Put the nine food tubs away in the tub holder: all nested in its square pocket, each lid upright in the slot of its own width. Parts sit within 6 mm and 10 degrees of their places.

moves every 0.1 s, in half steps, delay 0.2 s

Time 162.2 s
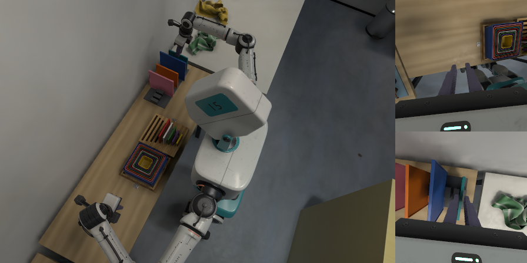C564 R504798512484598508544500590016e582731474 L450774287508598519539479590025e489736220

R500506500
hold
R500500500
hold
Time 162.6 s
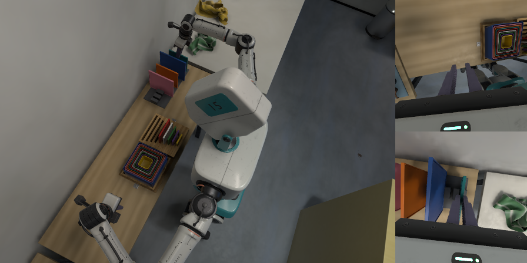C564 R504800512484598508544500590007e582731474 L450774287508598519539479590025e489736220

hold
hold
R500486500
R500468500
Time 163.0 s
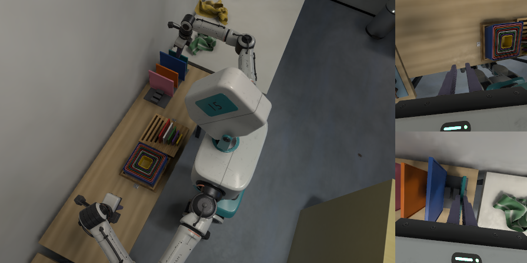C564 R504800512484598508544500590007e582731474 L450774287508598519539479590025e489736220

R500446500
R500428500
R500410500e492472497
R500398500e485462496
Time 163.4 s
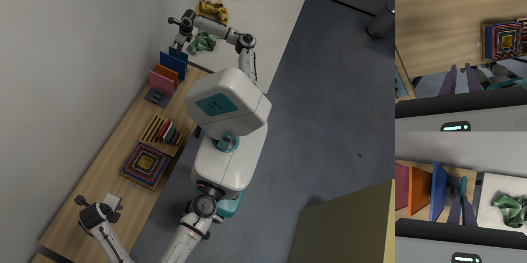C564 R504789512484598508544500590007e582729474 L450774287508598519539479590025e489736220

R497394499
R498396496
R498400486500494500500
R495410469500488500500
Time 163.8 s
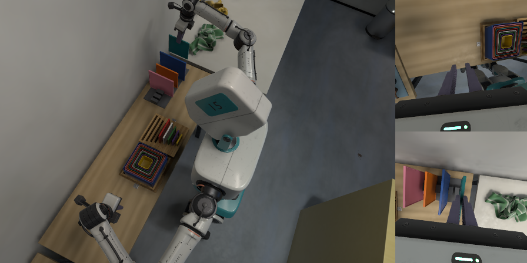C564 R504766511484598508544500590007e578721472 L450774287508598519539479590025e489736220

R488436446500478500500
R485464428500470500500e505484496
R483490415500466500500
R484508408498464501500
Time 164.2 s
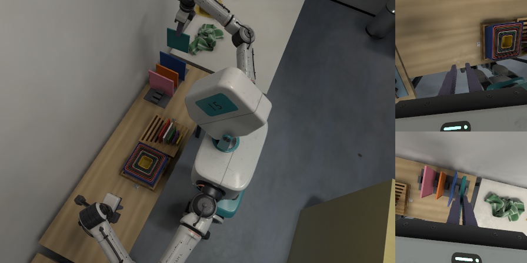C564 R502751500483598506529500596007e577716471 L450774287508598519539479590025e489736220

R484516408498464501500
R484518408498464501500
R484518406497464499500
R482518407497462499500e493496499
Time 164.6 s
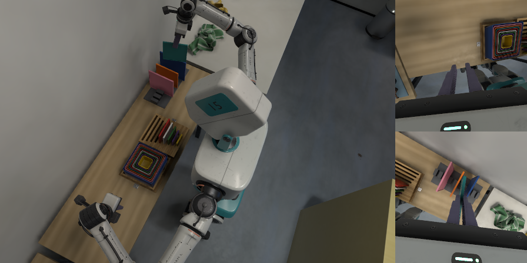C564 R498753480482598501501499600007e579718472 L450774287508598519539479590025e489736220

R483518409498462501500e493494499
R484516408498464501500e488496499
R484516408498464501500e484496499
R484516408498464501500e477494497
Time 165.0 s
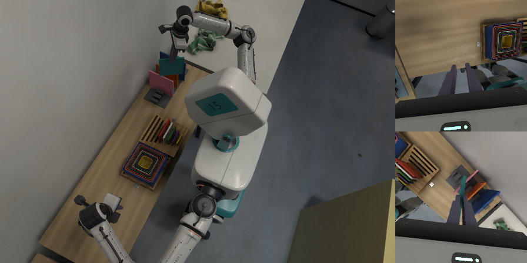C564 R495757459482598496473499596007e577717471 L450774287508598519539479590025e489736220

R484516408498464501500e472492497
R484518408498464501500e467492495
R484516408498464501500e462490493
R483516409498462501500e456490491
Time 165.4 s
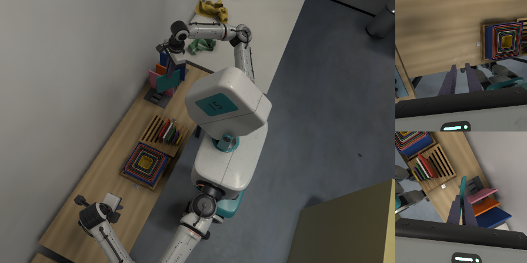C564 R492761438484598490447500585007e570715470 L450774287508598519539479590025e489736220

R484516408498462501500e453490489
R485518410498464501500e452490487
R485520410498464501500e446492483
R485528410498464501500e443496482
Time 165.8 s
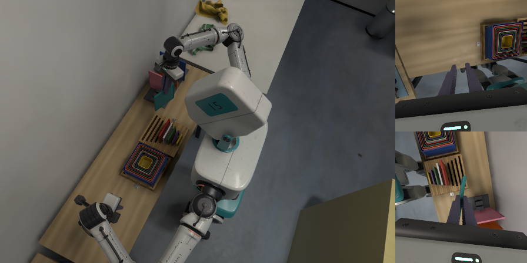C564 R488765418487598486425500566007e559712468 L450774287508598519539479590025e489736220

R487548418499468503500e446506483
R489566432499474503500e451516485
R493576457498482501500e464526492
R496574477498490501500e478530499
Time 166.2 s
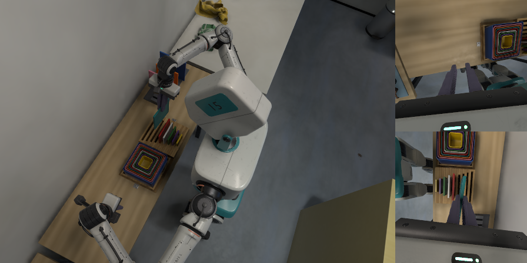C564 R486775400490598483411499546007e547713463 L450774287508598519539479590025e489736220

R498558492e490524502
R500538500e497516503
R501522502
R500514500
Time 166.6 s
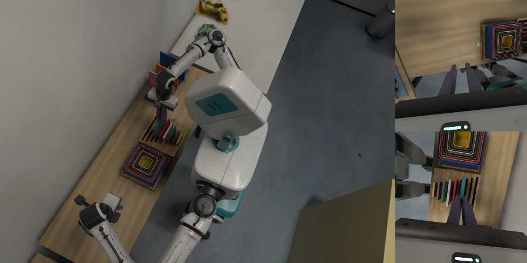C564 R485788397491598481409500542007e543719463 L450774287508598519539479590025e489736220

hold
hold
hold
R499506498
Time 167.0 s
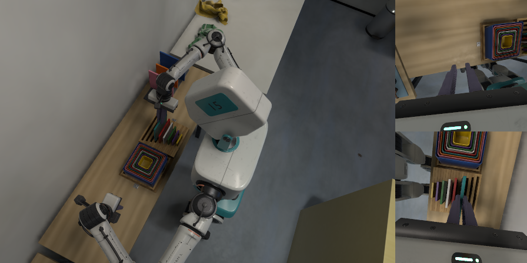C564 R485790397491598482409499542007e543719463 L450774287508598519539479590025e489735220

R498512496
R499514498
R500512500
R501508502
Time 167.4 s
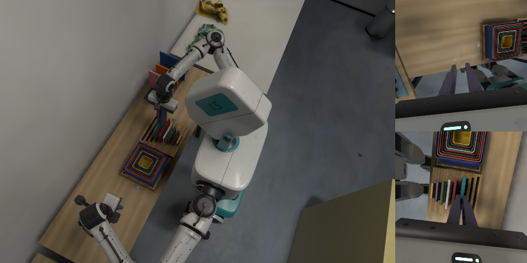C564 R485792396491598482409499542007e542720463 L450774287508598519539479590025e489735220

R502506504
R502508504
R501510502
hold
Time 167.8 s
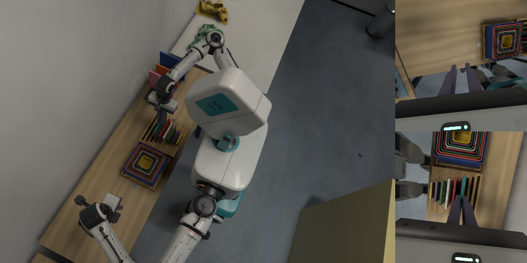C564 R485794397491598482409499542007e543721464 L450774287508598519539479590025e489735220

hold
hold
R499510498502500499500
R497520497503500497500
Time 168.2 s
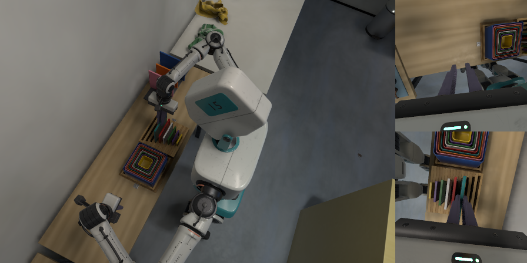C564 R485795397491598481409499542007e543722464 L450774287508598519539479590025e489735220

R496524495505500496500
R496522495504500498510
R498512496502500499505
hold
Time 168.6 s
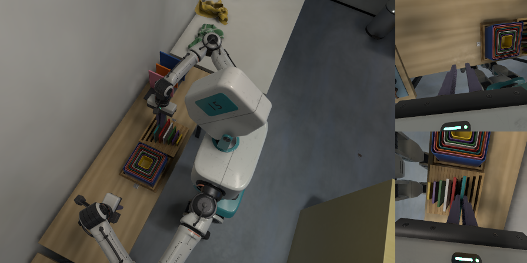C564 R484800396493598484409500542007e539723462 L450774287508598519539479590025e489735220

hold
hold
hold
hold
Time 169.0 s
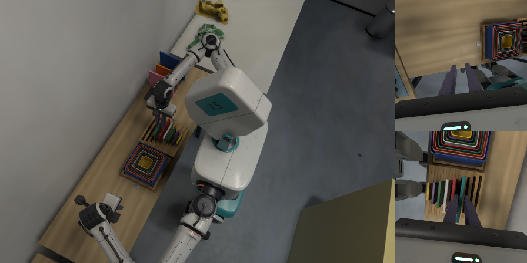C564 R484800396493599484409500542012e539723462 L450774287508598519539479590025e489735220

hold
R500486500
R501470502
R501450502500502500500e511472499
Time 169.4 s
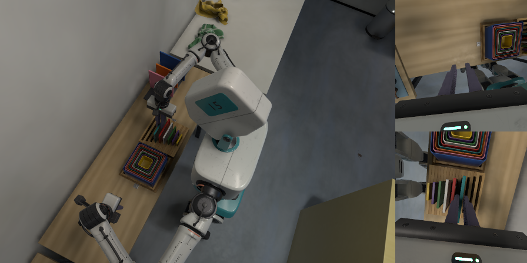C564 R484799396493599484409500542012e539723462 L450774287508598519539479590025e489735220

R501438506500504500504e515466500
R501438522500512500500
R502446539500520500500
R502464552500528500500
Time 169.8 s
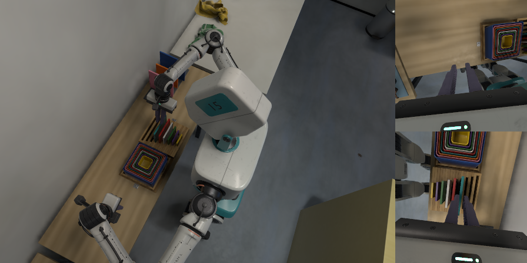C564 R485786398492598485411500546012e542717462 L450774287508598519539479590025e489736220

R501484559500532500500
R502498563500534500500
R503502565500534500500
R503502565500534500500e542502514
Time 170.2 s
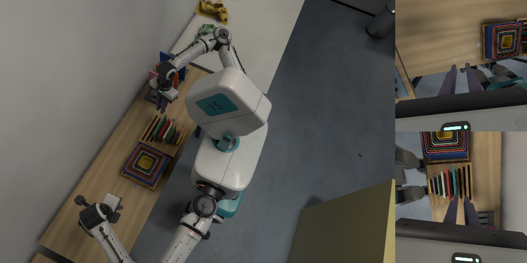C564 R485782411488598486425500566016e552717467 L450774287508598519539479590025e489736220

R503502565501534502500
R503502565501536502500
R505502564500536500500
R504502566502534499500
